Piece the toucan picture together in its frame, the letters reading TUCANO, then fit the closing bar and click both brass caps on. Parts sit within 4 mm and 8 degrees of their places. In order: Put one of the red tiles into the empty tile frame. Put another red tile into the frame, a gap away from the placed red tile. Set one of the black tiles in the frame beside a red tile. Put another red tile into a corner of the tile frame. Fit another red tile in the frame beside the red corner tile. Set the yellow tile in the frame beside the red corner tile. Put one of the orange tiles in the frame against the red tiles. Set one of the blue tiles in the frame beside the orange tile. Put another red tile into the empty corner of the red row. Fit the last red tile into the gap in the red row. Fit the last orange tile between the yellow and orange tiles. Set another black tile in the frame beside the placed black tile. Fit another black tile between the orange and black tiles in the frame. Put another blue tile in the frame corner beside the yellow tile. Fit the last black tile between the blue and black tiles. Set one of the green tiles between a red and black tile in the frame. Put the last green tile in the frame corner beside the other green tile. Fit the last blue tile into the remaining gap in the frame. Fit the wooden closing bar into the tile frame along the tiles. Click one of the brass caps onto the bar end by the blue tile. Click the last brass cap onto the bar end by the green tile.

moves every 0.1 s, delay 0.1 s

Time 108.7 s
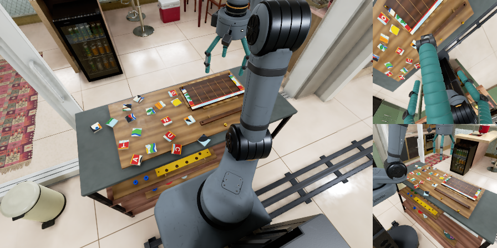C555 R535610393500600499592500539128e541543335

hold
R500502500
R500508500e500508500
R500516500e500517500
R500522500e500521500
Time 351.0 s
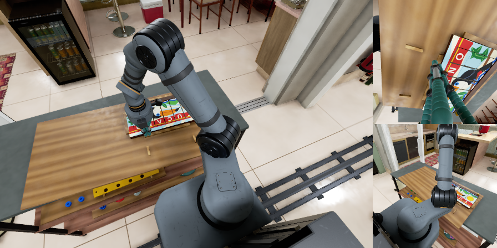C555 R453677358500600500402500520003e483556340

R499517501
R500515500
R500510500500501501500
R500504502
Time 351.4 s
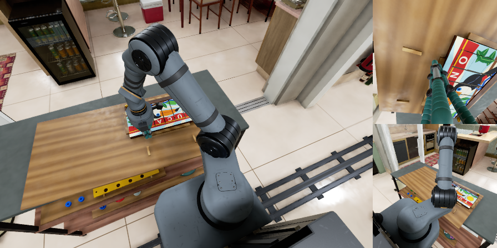C555 R453684358500600500402500520003e480560342

R499501505500500500500
R497500509
R496500512
R495500515
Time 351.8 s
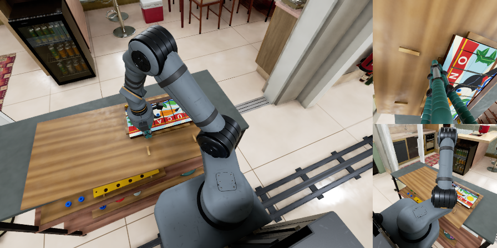C555 R452684360501600499402501521003e479561344

R494501518
R491501524
R490501530
R490501528
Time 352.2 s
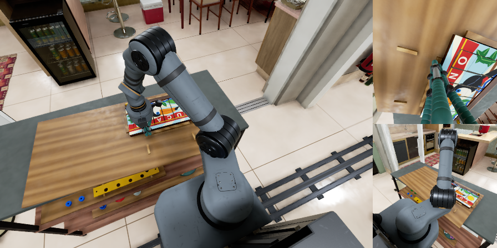C555 R450684365501600498402502521003e478563348

R491501525
R491501525
R490501526
R490501527
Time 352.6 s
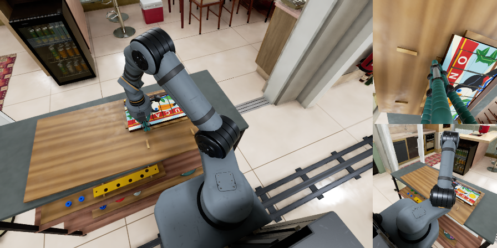C555 R448684372502600497402502521003e477566352

R490501527
R491501526
R491501524
R493501521
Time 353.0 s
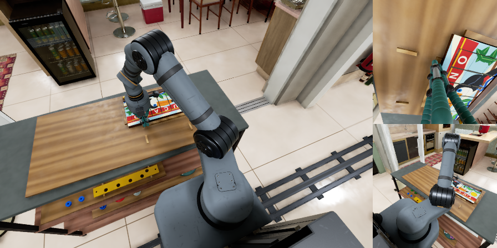C555 R446684379501600497402502521003e476569355

R494501516
R497501508
R499500499
R499500497
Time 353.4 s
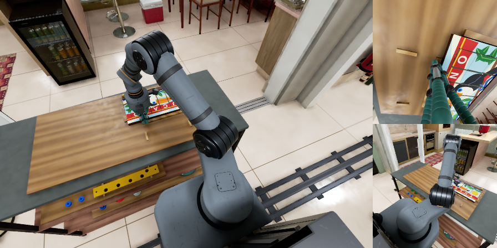C555 R446685380500600499402501521003e477568354

R500500498
hold
hold
R500496500500500500529
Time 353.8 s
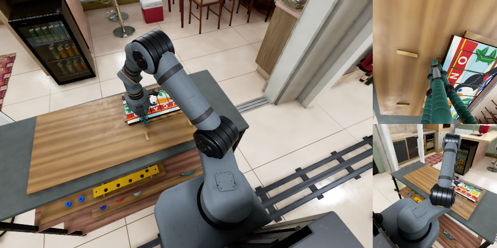C555 R446685380500600499402500521003e477568353

R500491501
R500483505
R501474511500500500540
R502466522500500500540
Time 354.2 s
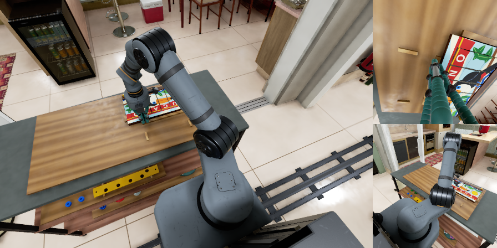C555 R446679381500600500402500521018e480565352

R502461531500500500540
R502460537500500499540
R503461539500500499540
R503467537500500500540
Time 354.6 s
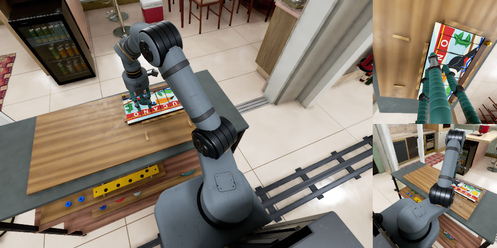C555 R446662395500600500402500521053e483564356

R502474532500500500533
R501484522
R500492513
R500497505
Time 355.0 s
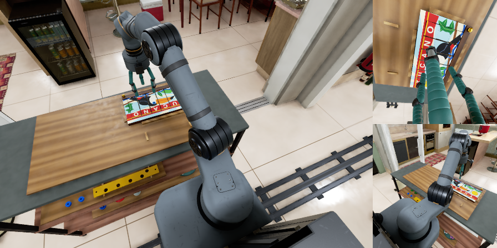C555 R447652407500600499402500521089e482568361

hold
hold
hold
hold
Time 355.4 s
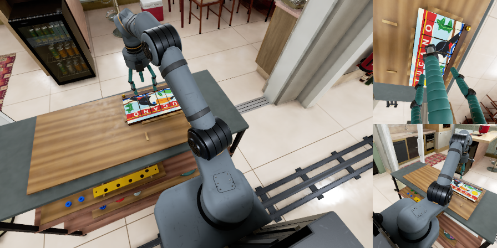C555 R447651408500600499402500521091e482568361

hold
hold
hold
hold
